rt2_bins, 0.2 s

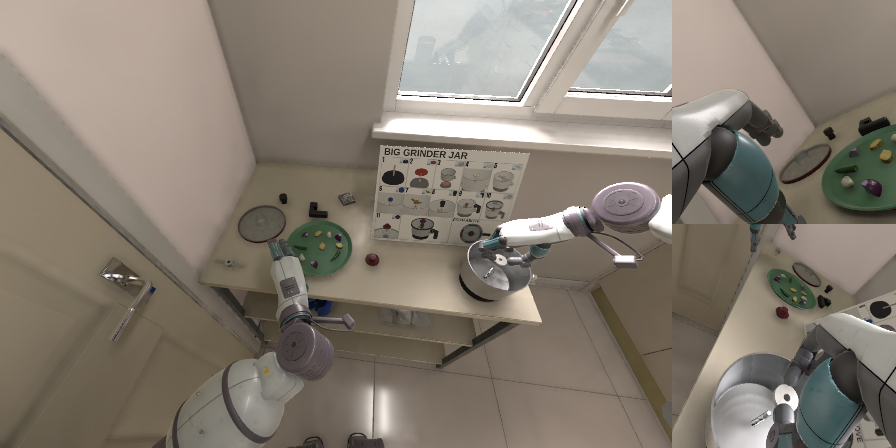R 447 -453 946, 2 1 -100, 40 92 2, 13, tips 24 34 134, 26 80 136, 8 55 82. L 475 97 919, 60 22 -77, -72 -26 -64, 119, tips 21 14 152, 30 -130 154, 6 -130 154. Base. Camera 141 -6 1512, 63 -5 -78, -7 -100 0

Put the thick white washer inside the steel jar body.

0 127 126 113 127 128 130 255 128 128 128 128 128 128 128 128 128 128 128 128 128 128 128 0 128 128 128 128 128 128 128 128 128 128 128 128
